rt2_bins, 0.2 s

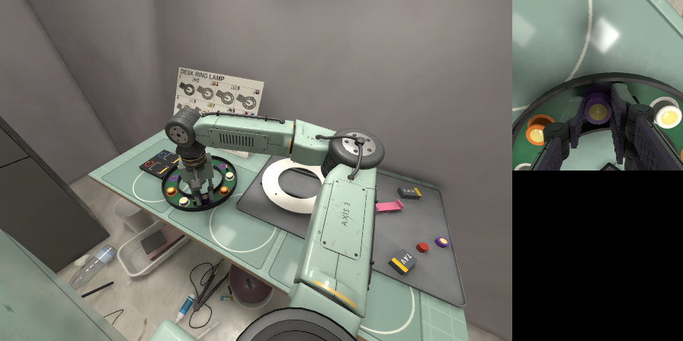R 501 370 42, 0 0 -100, -65 76 0, 24. Base. Head 28 43. Camera 229 39 520, 64 35 -68, 47 -88 0

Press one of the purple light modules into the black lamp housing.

0 128 128 120 128 128 128 225 128 128 128 128 128
